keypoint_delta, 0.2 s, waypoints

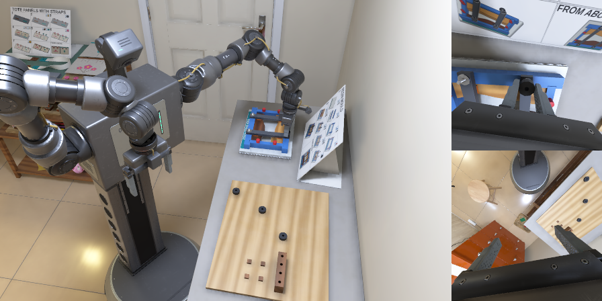R -215 787 747, 0 100 0, 70 0 71, 110. L 278 1198 1442, 0 100 0, -34 0 -94, 30. Base. Camera 1282, -1 67 74, 100 1 0

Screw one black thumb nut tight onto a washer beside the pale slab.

R500500500 L500502500488500524513500477
